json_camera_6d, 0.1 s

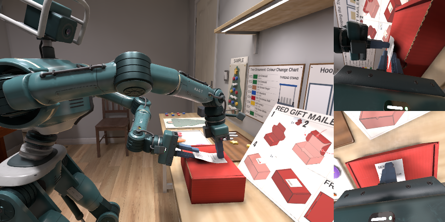R 191 155 674, 19 96 23, 6 22 -97, 0. L 98 148 664, 97 22 8, -23 96 19, 12. Base. Camera 398, -1 -98 -22
{"right": {"position": [0.191, 0.155, 0.674], "rotation": [0.980, -0.201, 0.015, 0.059, 0.218, -0.974], "gripper": 0.000}, "left": {"position": [0.098, 0.148, 0.664], "rotation": [0.040, 0.202, -0.979, -0.228, 0.955, 0.188], "gripper": 0.012}, "base": [0.000, 0.000, 0.000]}

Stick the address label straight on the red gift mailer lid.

{"right": {"position": [0.191, 0.161, 0.675], "rotation": [0.980, -0.199, 0.016, 0.060, 0.218, -0.974], "gripper": 0.000}, "left": {"position": [0.098, 0.149, 0.664], "rotation": [0.039, 0.198, -0.979, -0.229, 0.956, 0.184], "gripper": 0.012}, "base": [0.000, 0.000, 0.000]}
